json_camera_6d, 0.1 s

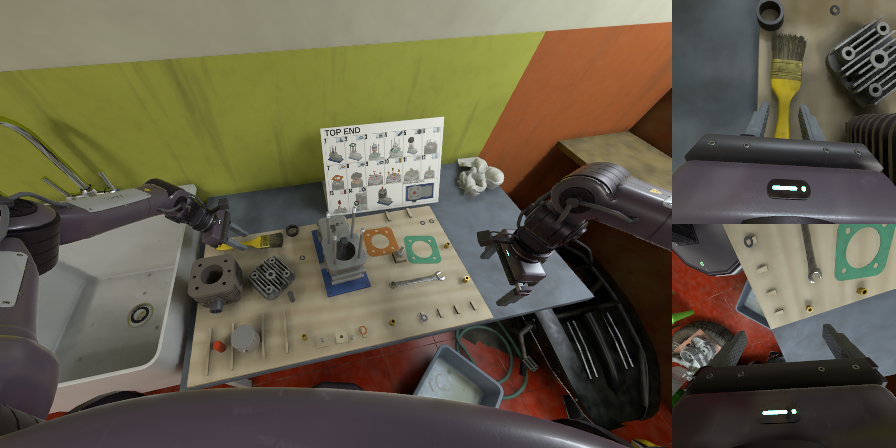R 376 126 599, 0 62 79, 6 -79 62, 110. L -300 53 812, 52 46 72, 14 78 -60, 43. Base. Head 3 52. Camera 1495, 0 -61 -79
{"right": {"position": [0.376, 0.126, 0.599], "rotation": [-0.998, -0.044, 0.033, 0.055, -0.786, 0.616], "gripper": 0.110}, "left": {"position": [-0.300, 0.053, 0.812], "rotation": [0.841, -0.418, -0.345, 0.143, 0.785, -0.603], "gripper": 0.043}, "base": [0.000, 0.000, 0.000], "head": [0.052, 0.908]}

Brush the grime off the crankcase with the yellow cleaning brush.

{"right": {"position": [0.376, 0.126, 0.599], "rotation": [-0.998, -0.044, 0.033, 0.055, -0.786, 0.616], "gripper": 0.110}, "left": {"position": [-0.300, 0.059, 0.819], "rotation": [0.841, -0.418, -0.344, 0.144, 0.785, -0.602], "gripper": 0.043}, "base": [0.000, 0.000, 0.000], "head": [0.051, 0.908]}
